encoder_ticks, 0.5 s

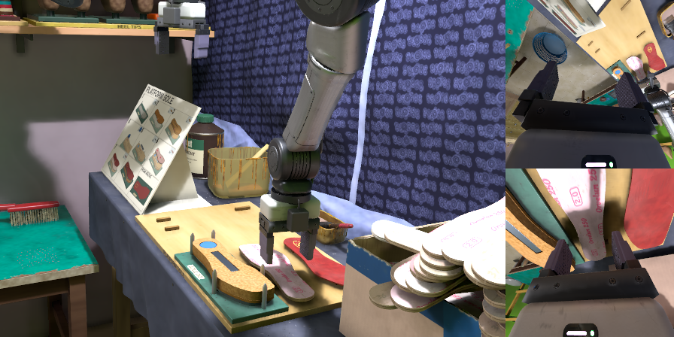R joints -2 62 -67 89 37 -34 0, 168 -448 73, 0 0 -100, 73 -68 0, 66. L joints 57 8 -84 104 59 -98 92, 374 -66 388, 0 0 -100, 0 -100 0, 94. Torso joints 623. Camera -696 -827 493, 85 45 -27, 48 -88 5
2031,2756,1289,3056,2463,1666,2047,66,2698,2144,1095,3235,2714,930,3091,94,623

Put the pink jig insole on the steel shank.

2036,2735,1285,3021,2468,1677,2034,66,2698,2145,1095,3235,2714,930,3091,94,623
